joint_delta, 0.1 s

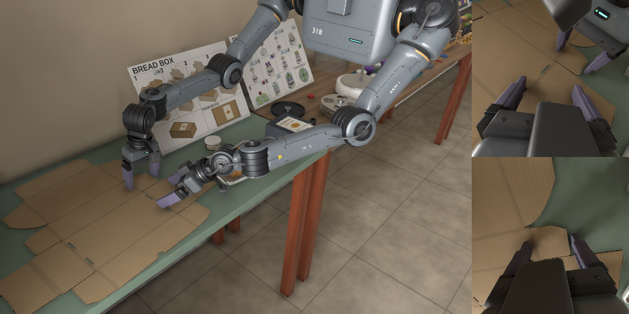R joints 45 3 -4 46 -27 -89 115, 663 -247 815, 4 -8 -100, -100 -5 -4, 81. L joints 37 -7 -30 50 -31 -28 10, 648 -137 821, 47 -64 -61, -81 -59 0, 94. Torso joints 424. Camera 1133 603 1520, -59 -58 -56, -71 71 1

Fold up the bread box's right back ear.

R501503486497510520505498 L499500497492500495500500 T499
